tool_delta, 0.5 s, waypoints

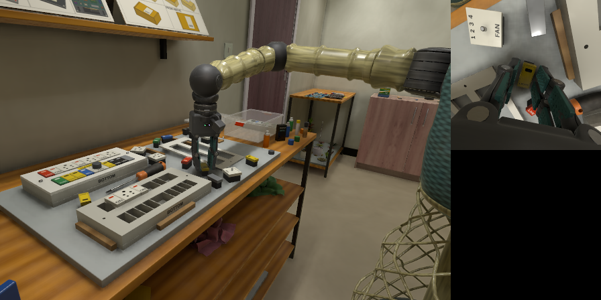R -47 301 730, 0 100 0, -95 0 -30, 31. Base. Camera 1138, 2 34 94, 100 -5 0

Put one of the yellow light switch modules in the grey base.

R499500501500500500479 B500500500
